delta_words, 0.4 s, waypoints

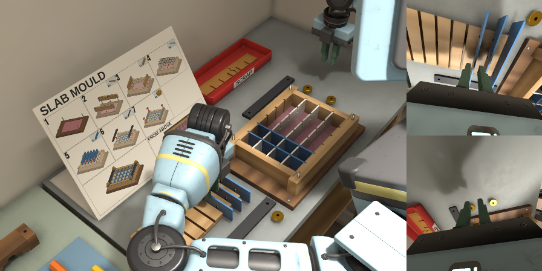R 338 873 1193, 1 100 -1, 74 -1 -68, 17. L -6 900 741, 0 100 0, 65 0 76, 17. Base. Camera 971, -2 70 71, 100 2 0

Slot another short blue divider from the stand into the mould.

R right 0 L down 34 away 1 B500500500
